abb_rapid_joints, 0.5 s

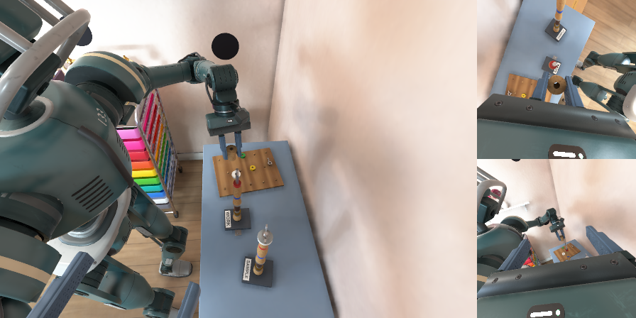R joints 35 47 23 120 -48 84 -17, 318 -230 1358, 13 99 -7, 99 -13 0, 110. L joints 51 58 -39 132 -93 93 -4, 361 178 1085, 14 -35 -93, -93 -37 0, 30. Torso joints 476. Camera 427 -281 1626, -7 63 -77, 99 11 0
T_ROB_R: MoveAbsJ [35.1,46.9,23.0,120.0,-48.1,83.7,-17.1], vmax, fine, tool0;
T_ROB_R: g_MoveTo 110.0;
T_ROB_L: MoveAbsJ [50.8,58.1,-38.7,132.1,-92.5,93.3,-3.7], vmax, fine, tool0;
T_ROB_L: g_MoveTo 29.6;
Set_torso [475.9];

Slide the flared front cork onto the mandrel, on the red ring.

T_ROB_L: MoveAbsJ [54.2,50.7,-42.6,128.5,-96.4,95.4,-1.1], vmax, fine, tool0;
T_ROB_L: g_MoveTo 0.9;
